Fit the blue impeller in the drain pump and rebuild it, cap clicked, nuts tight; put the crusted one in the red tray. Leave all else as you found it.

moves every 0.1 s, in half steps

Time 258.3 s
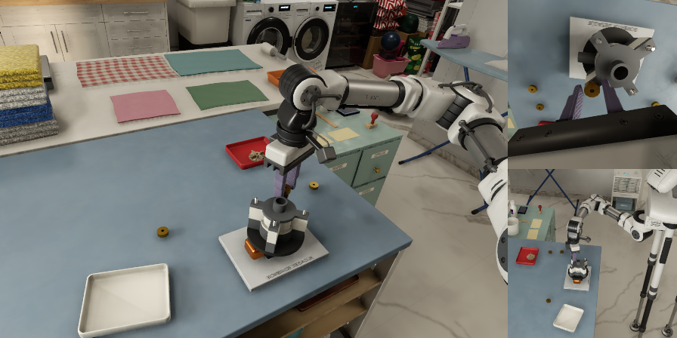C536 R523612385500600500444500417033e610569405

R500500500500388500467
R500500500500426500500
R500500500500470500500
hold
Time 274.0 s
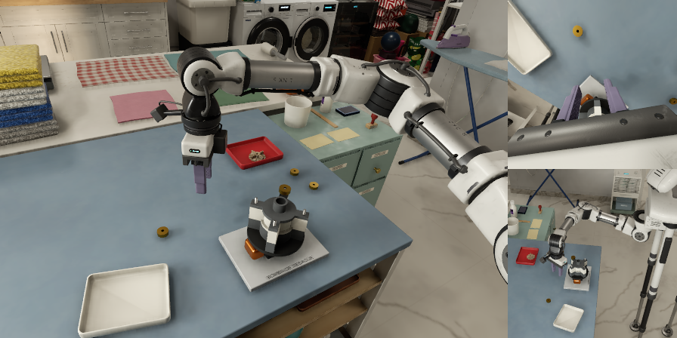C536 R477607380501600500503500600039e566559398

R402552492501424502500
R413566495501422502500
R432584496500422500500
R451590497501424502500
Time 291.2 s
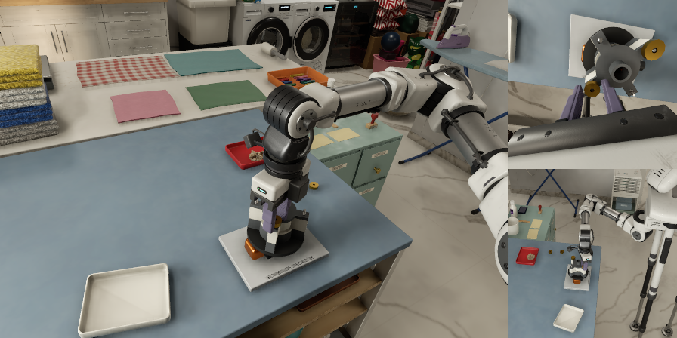C536 R516612361500600500553500585033e595561405

R500500500501380502500e493536504
R499500498499380502500
R499500498498378501500
R500500500500378500500e500498500
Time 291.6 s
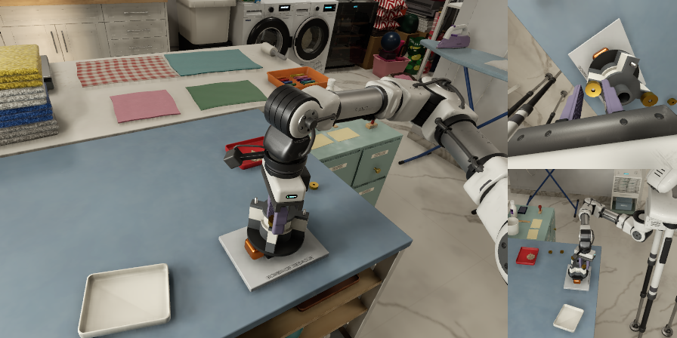C536 R516612360500600500471500596033e594568406

R500500500500380500500e502490499
R500500500500380500500
R500500500500380500500e496512501
R501500502500378500500e499490498
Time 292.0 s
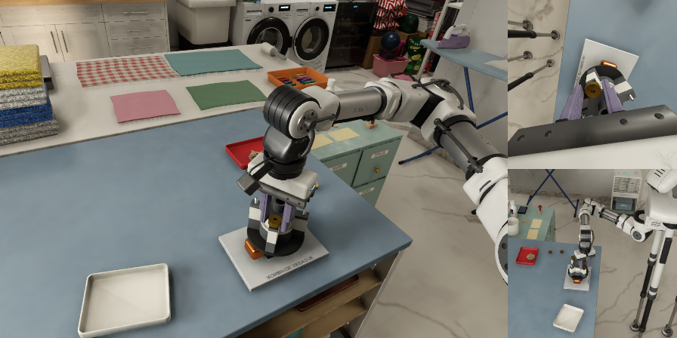C536 R516612360500600500409500542033e593568406

R500500500500378500500
R500500500498380501500
R500500500498380501500e500504500
R500500500500380500500e504484499
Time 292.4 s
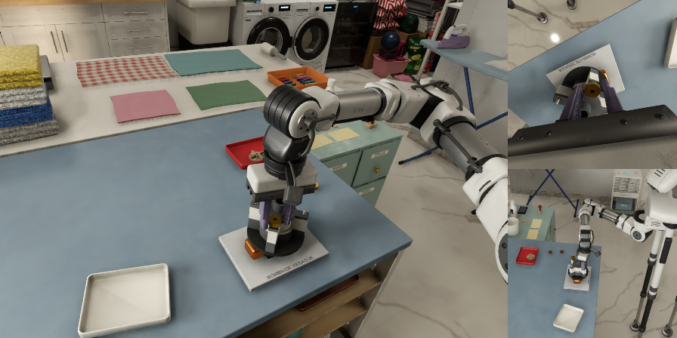C536 R516612361500600500409500459033e594568406

R500500500500378500500
R500500500500378500500
R500500500498380501500e502496499
R500500500500380500500
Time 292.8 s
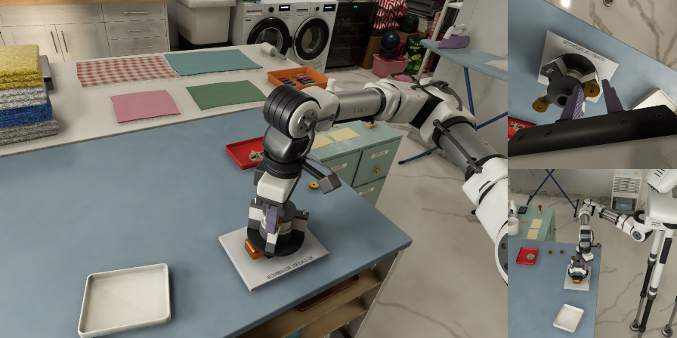C536 R516612360500600500471500404033e594568406

R500500500500386500467
R500500500500426500500
R500500500500470500500
hold
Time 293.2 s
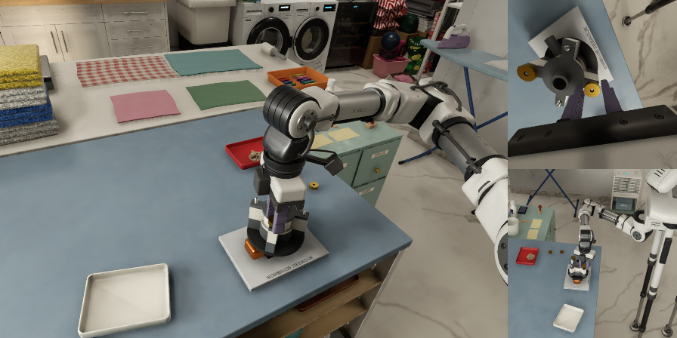C536 R516612361500600500524500403024e593569406

hold
hold
R501500498500508500500
R501500498500548500500
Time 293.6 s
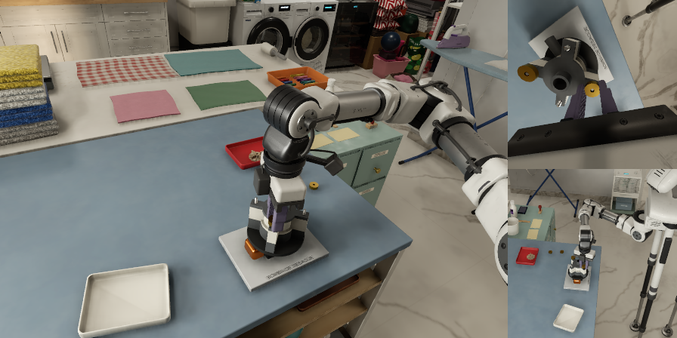C536 R516612361500600500520500402023e593569406

R501500498500592500500e508472498
R501500498500616500500
R501500498500622500500
R499500498500622500500
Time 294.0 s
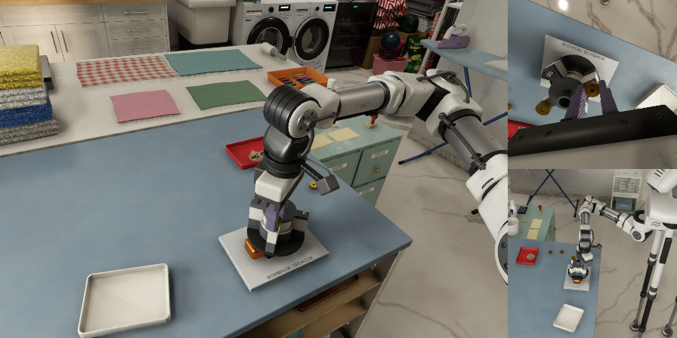C536 R516612361500600500445500417023e595563405

R501500498500624500500
R502500499500624500500
R502500499500622500500
R502500499500622500500
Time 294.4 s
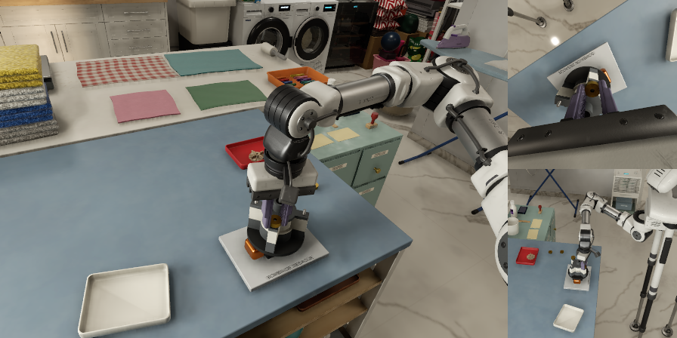C536 R516612361500600500401500487023e596556404

R502500499499622498500
R502500499499624498500
R502500499499624498500
R502500499501622498500e500478494
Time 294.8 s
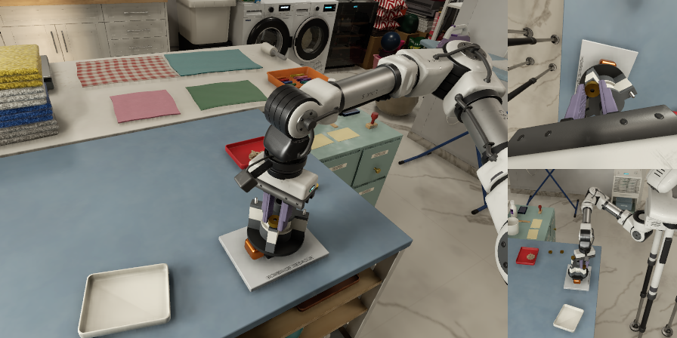C536 R516612361499600500425500566023e597548402

R502500499501622498500e497490497
R502500499499622498500e498498499
R502500499499622498500e498502501
R502500499499620498500e499494498
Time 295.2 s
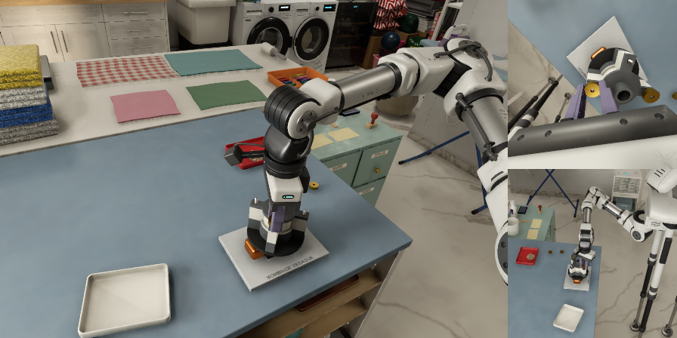C536 R516612361500600500501500600023e597547402

R502500499499620498500e499506502
R502500499499622498500
R502500499499622498500e498502501
R502500499499620498500e501504502
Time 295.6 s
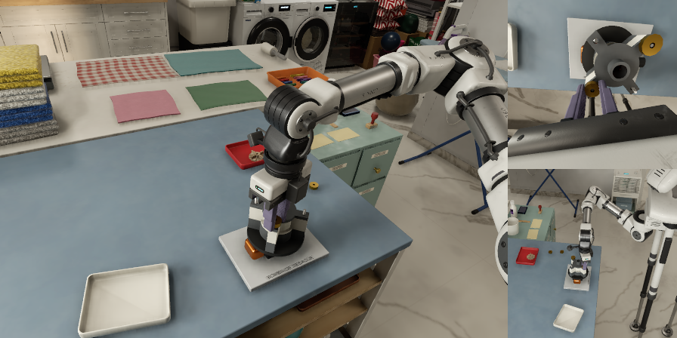C536 R516612361500600500576500565023e597546401

R502500499499620498500e498502501
R502500499499622498500e498502501
R502500499499622498500e499494498
R502500499499620498500e499494498
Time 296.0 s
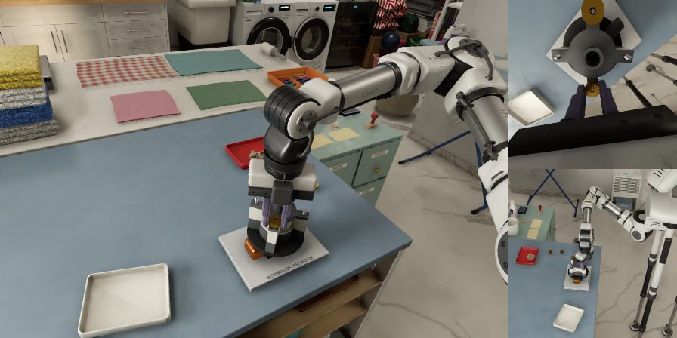C536 R516612361500600500599500486023e597547402

R502500499499612498510e500500500
R502500499499574498500
R502500499499532498500
R500500500500506500500
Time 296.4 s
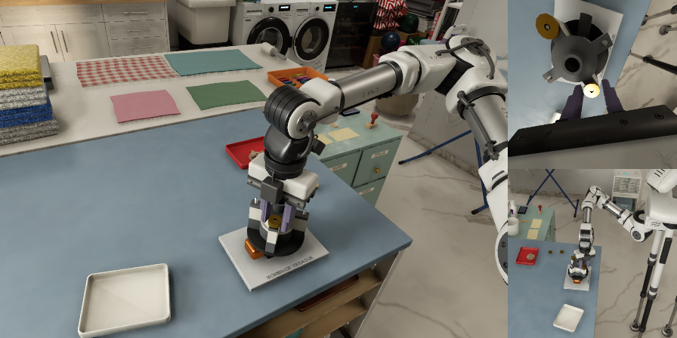C536 R516612360500600500584500445033e597546401

hold
hold
R500500500500452500500
R500500500500404500500e495538512
R499500498500380500500
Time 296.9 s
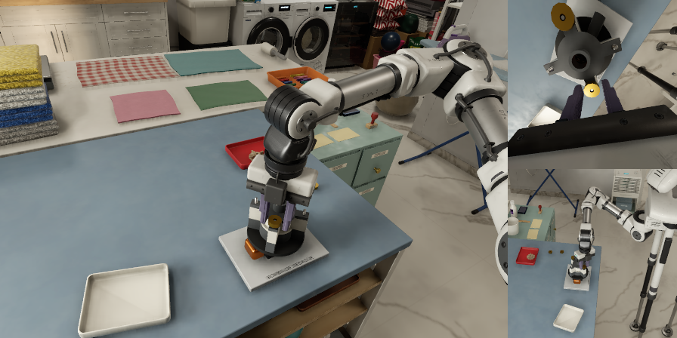C536 R516612360500600500597500474033e597549402

R500500500500380500500
R500500500500380500500e494540510
R500500500500378500500
R500500500500378500500
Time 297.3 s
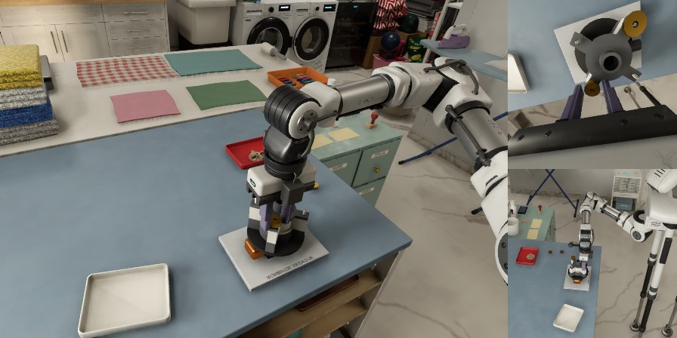C536 R516612360500600500583500555033e596558404

R500500500500378500500
R499500498500380500500e493534506
R499502498498380501500
R500502500498378501500
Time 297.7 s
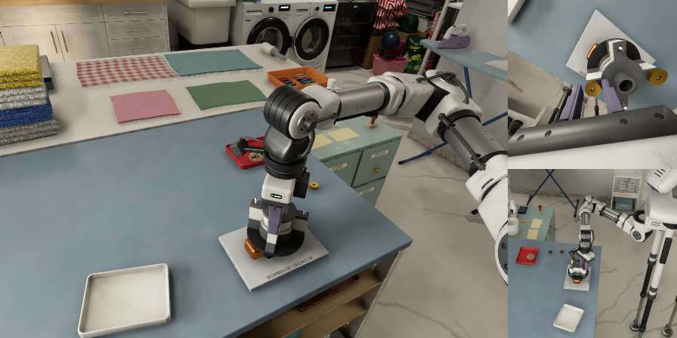C536 R516612360500600500524500597033e594564406

R500500500500378500500
R500498500500378500500e498502501
R500500500500378500500e500496500
R501500502500380500500
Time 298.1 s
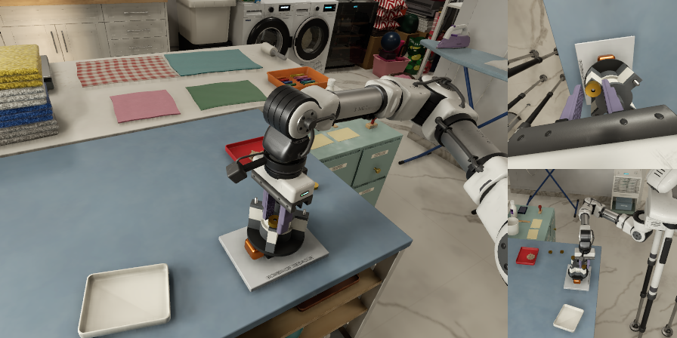C536 R516612360500600500434500575033e594566406

R500502500500380500500
R500500500498378501500e504490499
R500500500498378501500
R500498500500380500500
